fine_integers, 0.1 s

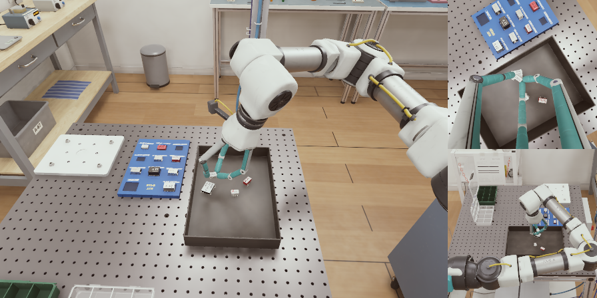R 487 -389 963, 33 -15 -93, -83 -51 -22, 14, tips 0 -25 200, 5 4 199, -8 4 200. Base. Camera 452 94 1482, 3 -74 -67, -100 -4 1
48714,-38938,96347,-26341,15320,-5749,1450,0,-2540,19976,483,438,19912,-796,426,20050,0,0,0

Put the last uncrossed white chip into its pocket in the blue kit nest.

53075,-44360,96380,-24418,17637,-5509,15,0,-2196,19897,322,110,19810,-810,397,20014,7,0,-3
